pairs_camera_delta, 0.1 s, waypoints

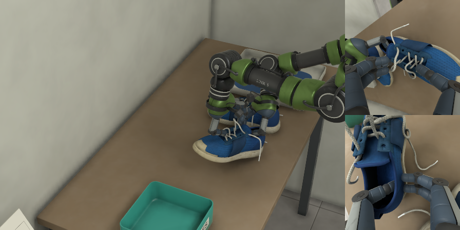R 233 64 1873, -56 81 17, -49 -49 72, 0, tips 0 -10 129, 12 6 130, -12 8 128. L 184 34 1773, 37 58 73, -70 69 -20, 52, tips 0 35 133, 12 -34 134, -12 -34 134. Base. Camera 1213, -1 -81 -59

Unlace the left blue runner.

R: position x=+4 y=+7 z=+4 rotation rx=+0.9 ry=-0.9 rz=+1.2 grip=+1 thumb thumb_x=+0 thumb_y=+15 thumb_z=-11 index index_x=+0 index_y=-11 index_z=-8 middle middle_x=+0 middle_y=-12 middle_z=-7 | L: position x=+1 y=-12 z=+1 rotation rx=+0.0 ry=+0.3 rz=+0.2 grip=-4 thumb thumb_x=+0 thumb_y=-2 thumb_z=-2 index index_x=+0 index_y=+1 index_z=-1 middle middle_x=+0 middle_y=+1 middle_z=-1 | base forward=+0 left=+0 turn_left=+0.0
